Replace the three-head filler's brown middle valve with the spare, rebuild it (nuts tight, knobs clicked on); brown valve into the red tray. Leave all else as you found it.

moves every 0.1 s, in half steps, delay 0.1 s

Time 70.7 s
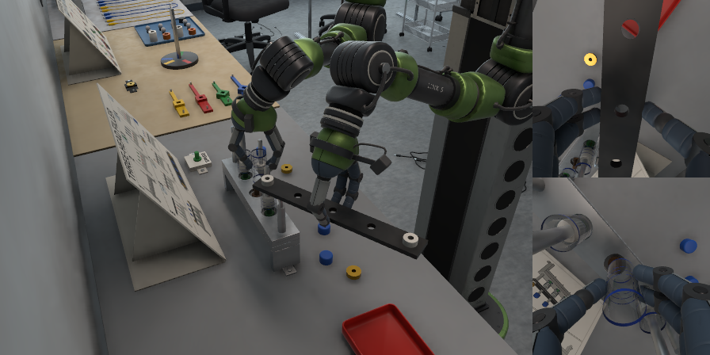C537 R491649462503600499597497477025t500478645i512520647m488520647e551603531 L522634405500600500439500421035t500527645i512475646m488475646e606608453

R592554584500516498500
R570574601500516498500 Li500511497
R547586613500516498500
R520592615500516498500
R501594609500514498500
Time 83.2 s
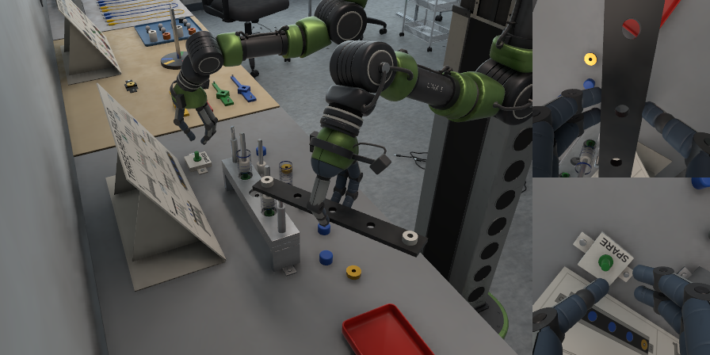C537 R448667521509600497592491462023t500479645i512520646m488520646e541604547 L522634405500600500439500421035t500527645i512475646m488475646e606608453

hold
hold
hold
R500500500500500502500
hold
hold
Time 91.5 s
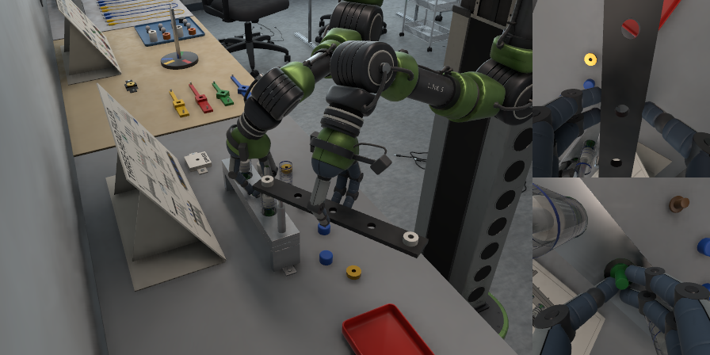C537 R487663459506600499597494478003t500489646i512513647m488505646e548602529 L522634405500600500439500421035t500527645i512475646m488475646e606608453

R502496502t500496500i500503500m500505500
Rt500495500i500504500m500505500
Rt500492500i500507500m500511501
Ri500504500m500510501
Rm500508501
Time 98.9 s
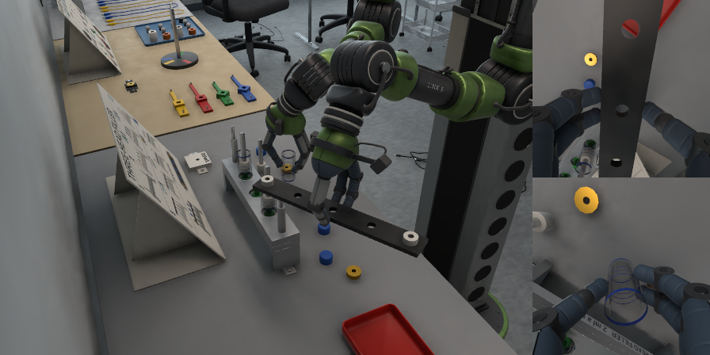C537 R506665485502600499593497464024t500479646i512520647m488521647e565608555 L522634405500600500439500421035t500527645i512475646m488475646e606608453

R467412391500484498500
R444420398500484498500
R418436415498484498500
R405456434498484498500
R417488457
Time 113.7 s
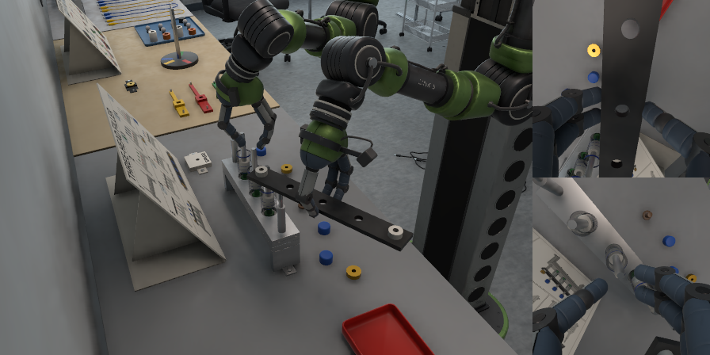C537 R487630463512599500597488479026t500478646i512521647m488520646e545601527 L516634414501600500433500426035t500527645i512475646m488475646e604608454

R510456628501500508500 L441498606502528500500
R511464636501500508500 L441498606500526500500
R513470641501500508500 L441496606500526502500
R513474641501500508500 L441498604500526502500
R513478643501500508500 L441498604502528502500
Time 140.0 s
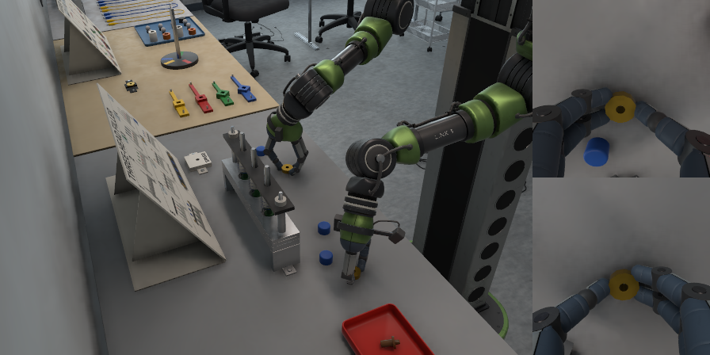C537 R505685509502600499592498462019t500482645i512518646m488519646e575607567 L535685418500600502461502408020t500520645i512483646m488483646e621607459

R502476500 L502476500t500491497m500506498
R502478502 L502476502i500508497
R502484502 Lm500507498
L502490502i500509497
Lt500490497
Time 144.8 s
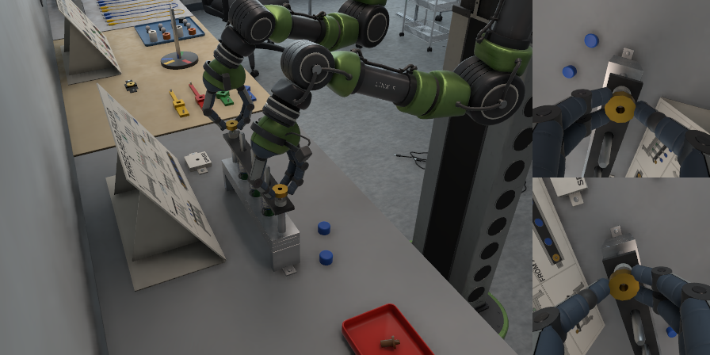C537 R474641492503600501598497522019t500482645i512518646m488519646e555607548 L500641430503600503416504446020t500520645i512483646m488483646e595607453

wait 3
Rt500508497i500492497m500492497 Lt500493498i500507498m500506498
Rt500503499i500497499m500497499 L502498502t500498499i500502499m500502499
R502496500t500499500i500501500m500501500 L502496502t500501500i500499500m500499500
Rt500498500i500502500m500502500 Lt500502500i500498500m500498500
Rt500497500i500503500m500503500 Lt500503500i500497500m500497500
Rt500496500i500504500m500504500 Lt500504500i500496500m500496500
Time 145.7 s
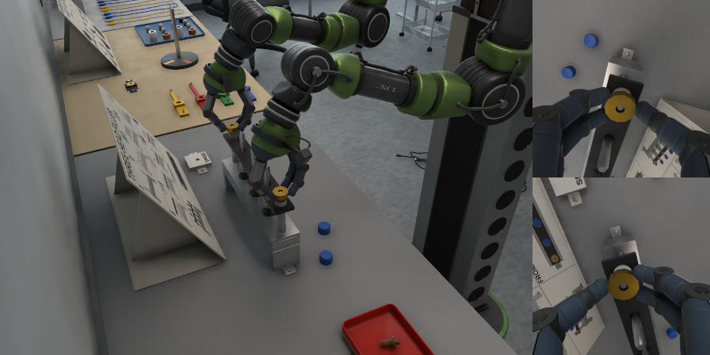C537 R474642492503600501598497522024t500480645i512520647m488521646e555607548 L500642430503600502416504446024t500522645i512480647m488481646e596607453

Rt500488500i500513500m500513500 Lt500512500i500486499m500487500
Rt500483500i500517500m500516500 L502498500t500516501i500483500m500483501
Ri500513500 Lm500486500
Rt500492500 Lt500507500
hold
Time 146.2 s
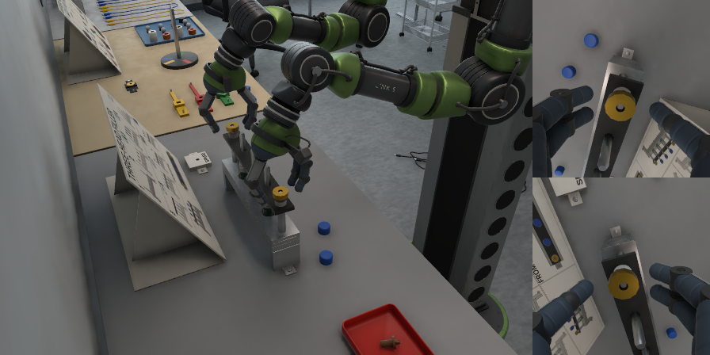C537 R474642492503600501598497522057t500463645i512536647m488537646e555607548 L500642430503600502416504446057t500538646i512464647m488464647e596607453

Rm500501500
R510500503500500502500 L509500505498500502500
R527504507497500506500 L522506515495500505500
R542508521497500508500 L530508534495500507500
R547506544 L529506556
R554504551 L534502565498500504500
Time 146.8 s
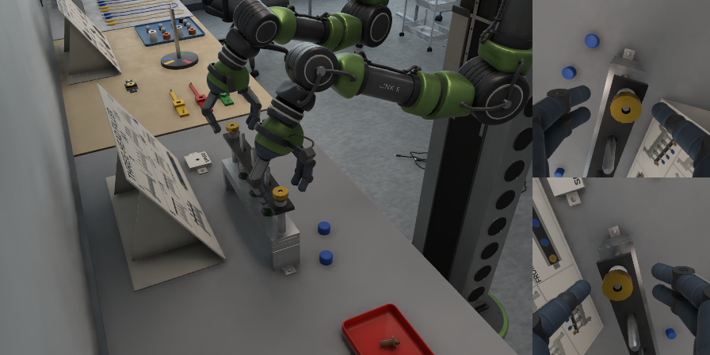C537 R476642493501600500598499522059t500461645i512537647m488538646e558608550 L502643431501600501416501446060t500539645i512462647m488462646e599607454

R566500538 L549500558
R570500505t500503500 L563502528
R563500465t500506500 L570502486t500495500
R534500438t500508500 L552500450t500494500
R495498421t500509500 L517500424t500495500
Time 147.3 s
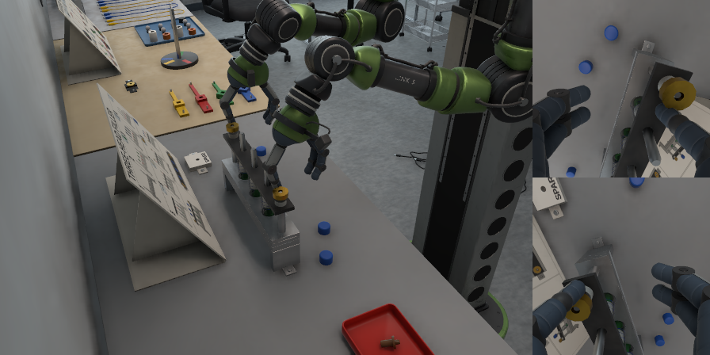C537 R486643500499600500598501520066t500455646i512537647m488538646e567608558 L509643441499600500415499447062t500541645i512462647m488462646e609608456

R462498429t500508500 L476502429
R433500472t500497500 L441504457t500504500
R437502522t500492501 L431504504t500508501
R462504564t500490501 L445502552t500509501
R504502577t500489501 L482498576t500508501
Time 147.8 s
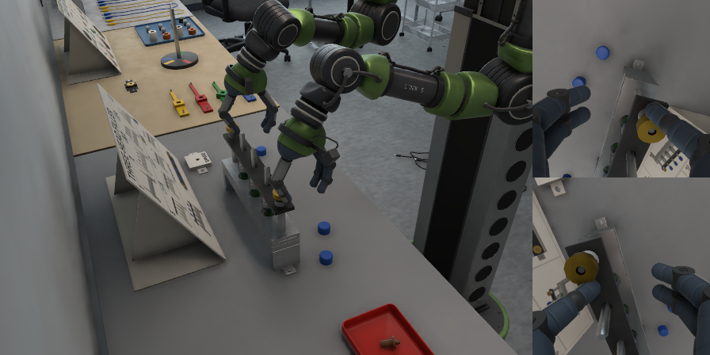C537 R483643489499600499598501522051t500470645i512537647m488538646e561608551 L509643430499600500416499446055t500534645i512462647m488462646e605608454

R548500565t500495500 L531494574
R572496519 L566494538
R567496466t500503500 L574496485t500498500
R532498433t500505500 L549500446
R486498420t500505500 L507502422t500498499
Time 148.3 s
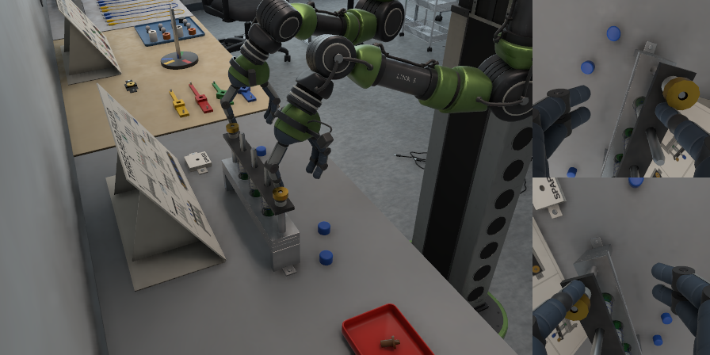C537 R487643500500600499598501521065t500456646i512537647m488538646e568608558 L510643441499600500415499447063t500542646i512462647m488462646e610608456

R449500441t500500501 L466504433t500500499
R427502487t500496500 L434504466t500503500
R438504533t500493500 L428502509
R468502566t500492500 L447498552t500507501
R511500574500500500500t500494500 L487496575
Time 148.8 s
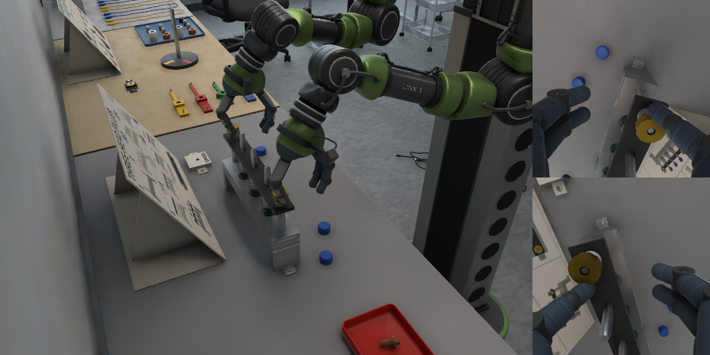C537 R482643489500600499598500522057t500464645i512537647m488538646e561608551 L508643430500600500416500446058t500537645i512462647m488462646e605608455

R554498555 L534494569
R571496513t500502500 L563496532t500498500
R563498465t500504501 L570498484t500496500
R530498435t500507501 L547500447
R488498420t500507500 L509502425t500497500
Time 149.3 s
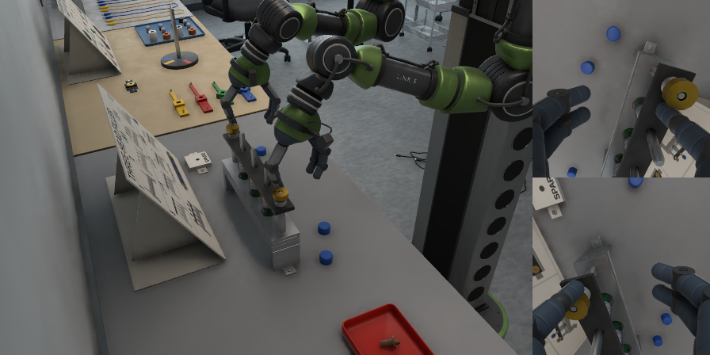C537 R487643500499600500598501521066t500455645i512537647m488538646e568608558 L510643441499600500415499447062t500542646i512462647m488462646e610608456

R451500440t500501500 L468504434
R430502483t500496500 L436504464
R438502531t500493501 L430502510t500505501
R466502566t500492501 L445498552t500507501
R507500575t500493500 L483496574t500506500
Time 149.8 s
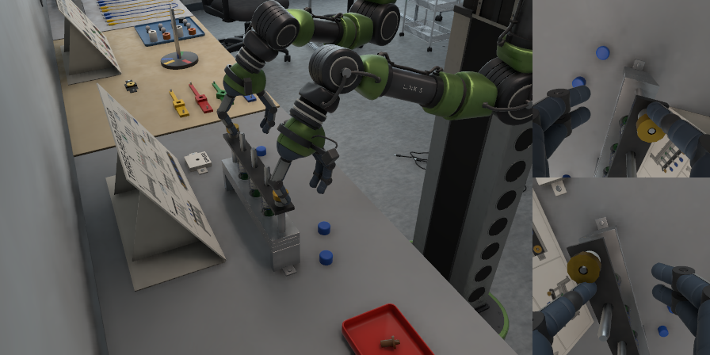C537 R482643489500600499597501522055t500465645i512537647m488538646e561608552 L509643430500600500416500445056t500536645i512462647m488462646e606608455

R549500557 L531494570
R569496515 L562494536t500498500
R565496466t500505500 L572496487t500497500
R546498439t500507500 L562500455t500495500
R529498427t500508500 L543502445t500495500
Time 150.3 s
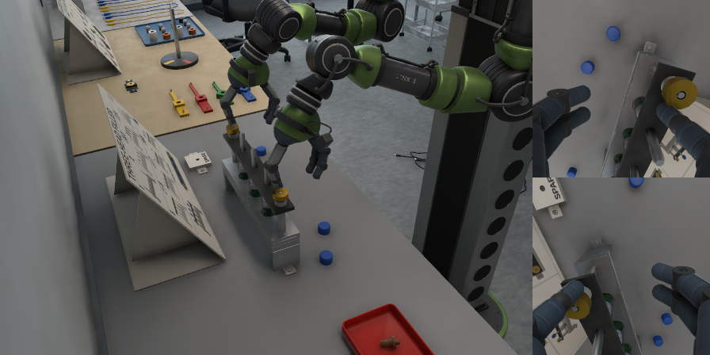C537 R487643500499600500598501521066t500454646i512537647m488538646e567608558 L510643441499600500415499447063t500543646i512462647m488462646e610608456

R502498430t500502500 L519504444
R477500445 L493502445t500499500
R454500466t500499500 L467500454
R437500486 L446496465t500501500
R430498511 L433496488
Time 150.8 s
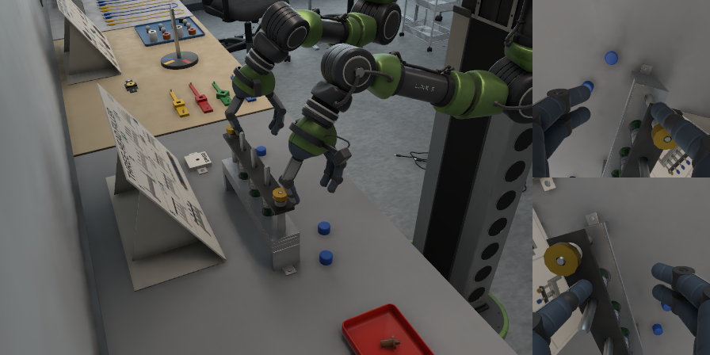C537 R488643487500600500598500522058t500462645i512537647m488538646e562608552 L514643430500600500416500446059t500538646i512462647m488462646e612608456

R429498534t500499500 L425496507
R443498541 L433498518
R464498532 L456498517
hold
hold
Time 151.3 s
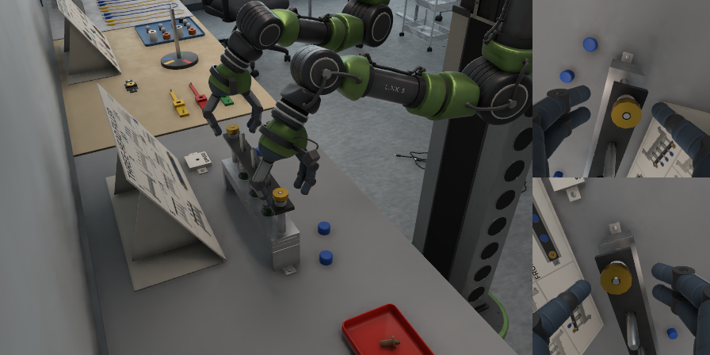C537 R475643491500600499598500522059t500461645i512537647m488538646e557607549 L502643430500600500416500446060t500539646i512462647m488462646e599607454

L500498502
hold
hold
R516500504 L511500507
R529500508502500500500 L522500519
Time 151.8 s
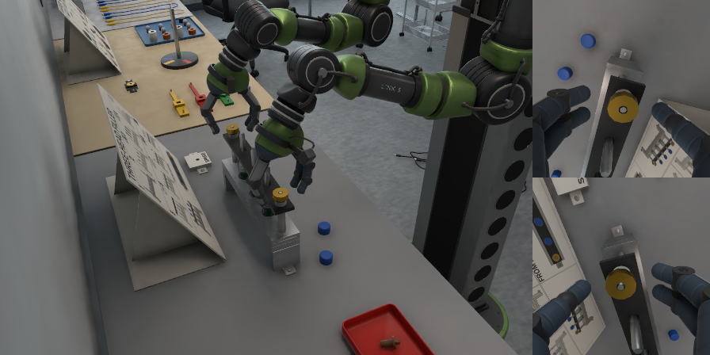C537 R475643492500600499598500522059t500461645i512537647m488538646e557607549 L501643430500600500416500446060t500539646i512462647m488462646e599607454

R534500520 L525500541
R532500532 L527500562
R529500540 L541500561
R532500538 L557500547
R539500529 L567500508
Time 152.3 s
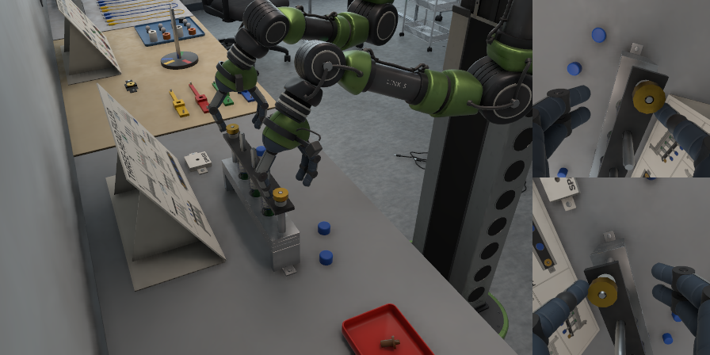C537 R480643497499600500598500522062t500459646i512537647m488538646e563608554 L505643438499600500416499446063t500543646i512462647m488462646e605608455

R546498516t500503500 L564500468t500494499
R551498498 L536500438t500494499
R547496479 L502500420t500496499
R535498464 L458502445t500503501
R520500456 L432502482t500507501
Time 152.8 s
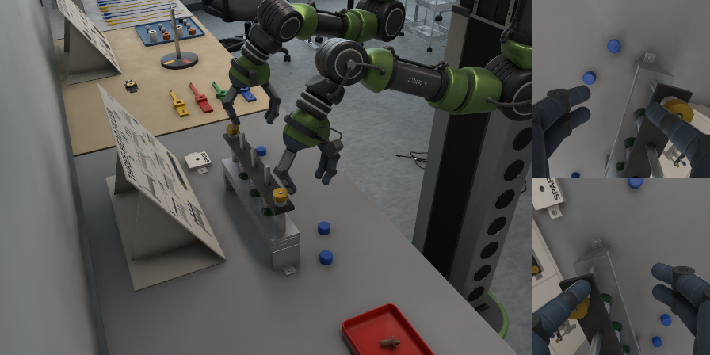C537 R487643499499600500598501522059t500461646i512537647m488538646e567608558 L513643435499600500415499447052t500531644i512462647m488462646e611608456

R502502454t500499500 L438502527t500512502
R485504458t500499500 L452500563t500519503
R470502468 L462498578t500524503
R458502483 L460498580t500526503
R495504520 L491500511498500498500t500520503i500505500m500505500 B500500500
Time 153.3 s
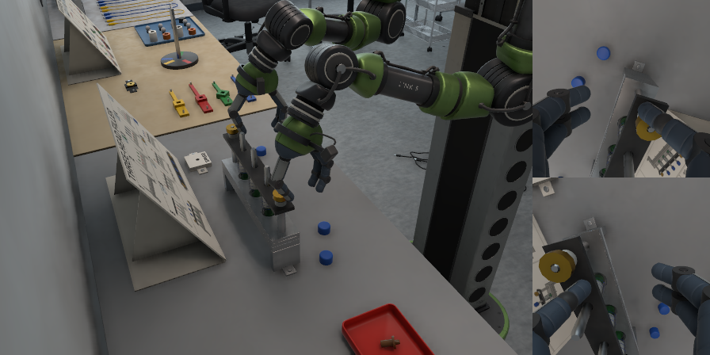C537 R490643489499600501597501522059t500461645i512537647m488538646e564608554 L510643431501600498418500442047t500527644i512462647m488462646e605608455

Lt500520503
Lt500520502
hold
Lt500501500
R503498504t500497500 Lt500505499i500501500m500501500
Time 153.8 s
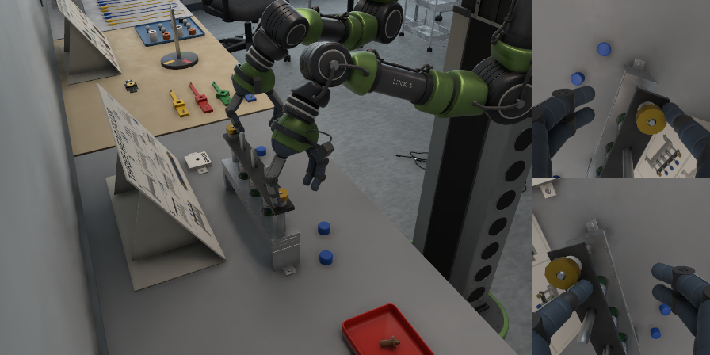C537 R488643491500600500597500523057t500464645i512537647m488538646e565608555 L508643433502600497419500441066t500550647i512467647m488467646e604608455

R503484504t500496500 L506484501t500490499i500511498m500510498
R502466502t500496500 L502470500t500471495i500522494m500522494
R492452503 L496460499500502502500t500455489i500531489m500531490
R477448503t500499500 L492458503502504502500t500495500i500485502m500485502
R455462508t500501500 L479470503504510502500t500504501m500475505
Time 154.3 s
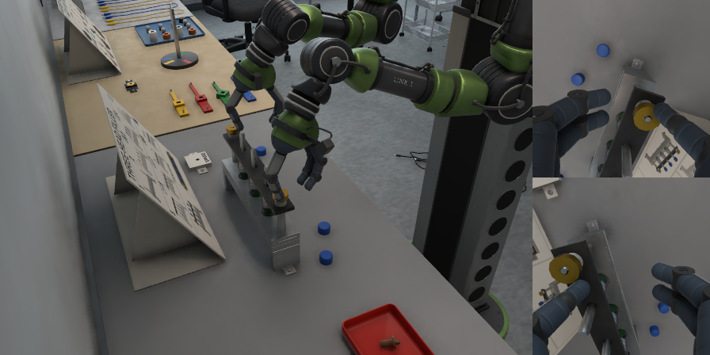C537 R489640491500600500597500522061t500460645i512537647m488538646e564608554 L508640431502600497419499442030t500534644i512487641m488487641e604608454

R434480512500502500500 L462484495506514503500
R432510509 L461508491506514503500t500506501
R447534507 L471528492
R469546504 L484536496
R488542502 L496534499t500501500
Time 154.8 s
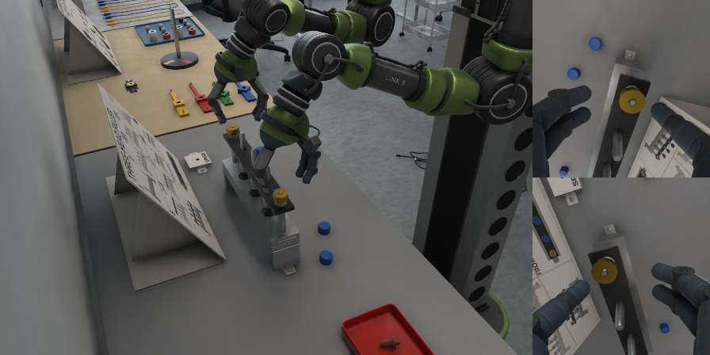C537 R478637492500600500598500522060t500460645i512537647m488538646e558608549 L503639431500600500415500448059t500538645i512463647m488462646e599607453

R500530502 L502524502
hold
hold
hold
R500500500
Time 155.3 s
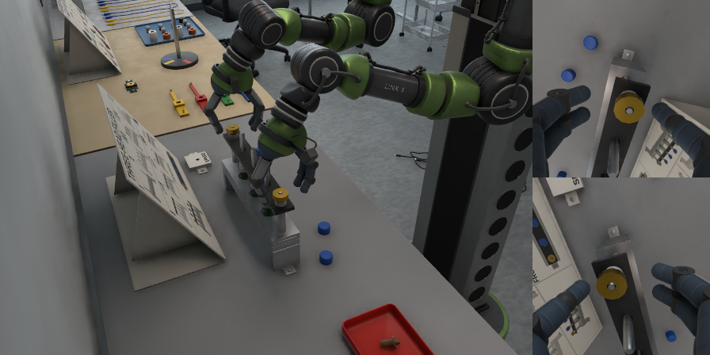C537 R477643492500600500598500522060t500460645i512537647m488538646e559608550 L502643431500600500414500448060t500539645i512462647m488462646e600607453

hold
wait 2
L504498501
L504498499
hold
hold
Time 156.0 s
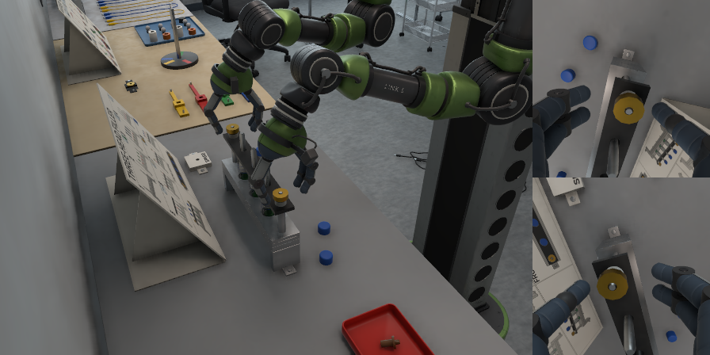C537 R477643492500600500598500522060t500460645i512537647m488538646e559608550 L502643431500600500414500448060t500539645i512462647m488462646e600607454

L502498500
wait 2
R510498503 L507498509500498500500
R515498508 L512498516500496500500
R520498521 L512500530500494500500
R520498533 L509500539
